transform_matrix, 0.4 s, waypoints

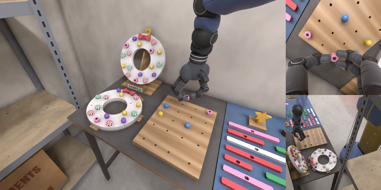R 868 -113 875, 0 1 -100, -52 86 1, 11, tips 0 -17 157, 15 15 160, -15 17 160. Base. Camera 366 -138 1263, 70 34 -62, 43 -90 -1
matrix: -0.855 -0.518 0.005 0.868 -0.518 0.855 0.010 -0.113 -0.010 0.006 -1.000 0.875; gripper: 0.011; thumb: 0.000 -0.017 0.157; index: 0.015 0.015 0.160; middle: -0.015 0.017 0.160
base: 0.000 0.000 0.000

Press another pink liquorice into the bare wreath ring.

matrix: -0.906 -0.424 -0.002 0.852 -0.424 0.905 0.027 -0.010 -0.009 0.025 -1.000 0.878; gripper: 0.000; thumb: 0.000 -0.011 0.155; index: 0.015 0.010 0.157; middle: -0.015 0.009 0.157
base: 0.000 0.000 -0.001
